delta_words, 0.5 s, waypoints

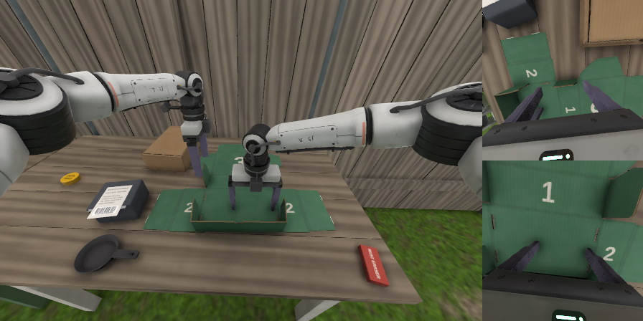R 40 456 329, 0 100 0, 100 0 -3, 119. L -140 366 447, 0 100 -7, 0 7 100, 106. Base. Camera 471, 0 62 78, 100 0 0

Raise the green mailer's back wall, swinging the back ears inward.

R right 1 down 22 ccw 1 tipright 2 open 1 L right 3 down 41 near 13 cw 1 close 3 B500500500
